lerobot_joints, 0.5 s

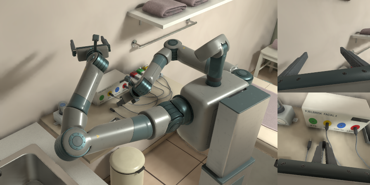R joints 93 -5 -101 114 -130 93 112, 538 163 939, 65 11 -76, 16 -99 0, 12. L joints 15 97 27 135 73 -42 -130, 530 349 1378, 93 -35 -9, -34 -94 3, 128. Torso joints 671. Camera -661 974 2020, 65 -51 -57, -60 -80 3
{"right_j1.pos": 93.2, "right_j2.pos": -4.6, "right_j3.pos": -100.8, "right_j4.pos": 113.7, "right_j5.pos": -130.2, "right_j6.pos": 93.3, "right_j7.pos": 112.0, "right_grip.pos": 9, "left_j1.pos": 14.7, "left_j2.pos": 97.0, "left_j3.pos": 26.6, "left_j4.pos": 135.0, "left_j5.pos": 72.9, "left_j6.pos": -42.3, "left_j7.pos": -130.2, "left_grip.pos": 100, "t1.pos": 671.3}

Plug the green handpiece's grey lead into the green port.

{"right_j1.pos": 94.6, "right_j2.pos": -10.4, "right_j3.pos": -97.9, "right_j4.pos": 102.5, "right_j5.pos": -127.4, "right_j6.pos": 91.2, "right_j7.pos": 106.4, "right_grip.pos": 0, "left_j1.pos": 14.7, "left_j2.pos": 96.8, "left_j3.pos": 26.5, "left_j4.pos": 135.2, "left_j5.pos": 72.6, "left_j6.pos": -42.4, "left_j7.pos": -130.0, "left_grip.pos": 100, "t1.pos": 672.7}
